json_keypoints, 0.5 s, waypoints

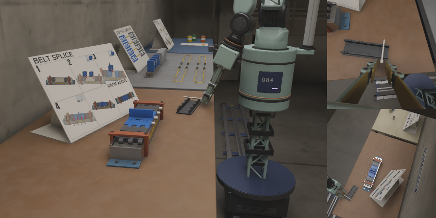R 521 -332 35, -7 -37 -93, -98 20 0, 32. Base. Camera 1860 -328 433, -94 -14 -32, -15 99 0
{"arm": {"points": [530.4, -287.6, 146.4, 546.9, -337.4, 35.5, 496.1, -327.1, 35.4]}, "base": [0.0, 0.0, 0.000]}

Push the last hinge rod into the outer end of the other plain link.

{"arm": {"points": [530.8, -287.6, 146.3, 531.9, -334.2, 35.3, 512.2, -330.4, 35.3]}, "base": [0.1, 0.1, 0.000]}
